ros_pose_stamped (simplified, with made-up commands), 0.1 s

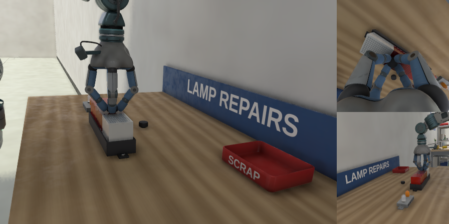R 464 -110 948, 0 0 -100, 14 99 0, 19, tips 0 -19 156, 18 0 156, 0 19 157, -20 0 157. Base. Camera 340 -815 1130, 36 90 -27, 93 -36 5
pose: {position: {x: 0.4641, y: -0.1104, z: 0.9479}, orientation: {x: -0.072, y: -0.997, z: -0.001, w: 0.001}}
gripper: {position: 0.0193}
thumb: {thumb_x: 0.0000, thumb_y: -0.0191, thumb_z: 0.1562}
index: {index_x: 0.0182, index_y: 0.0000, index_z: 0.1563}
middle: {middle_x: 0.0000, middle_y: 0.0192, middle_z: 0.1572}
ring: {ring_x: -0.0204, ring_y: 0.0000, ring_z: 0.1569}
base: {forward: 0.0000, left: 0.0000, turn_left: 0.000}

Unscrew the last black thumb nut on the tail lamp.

pose: {position: {x: 0.4643, y: -0.1114, z: 0.9508}, orientation: {x: 0.193, y: -0.981, z: -0.001, w: 0.000}}
gripper: {position: 0.0043}
thumb: {thumb_x: 0.0000, thumb_y: 0.0187, thumb_z: 0.1274}
index: {index_x: -0.0315, index_y: 0.0000, index_z: 0.1065}
middle: {middle_x: 0.0000, middle_y: -0.0345, middle_z: 0.1032}
ring: {ring_x: 0.0323, ring_y: 0.0000, ring_z: 0.1050}
base: {forward: 0.0001, left: 0.0000, turn_left: -0.001}
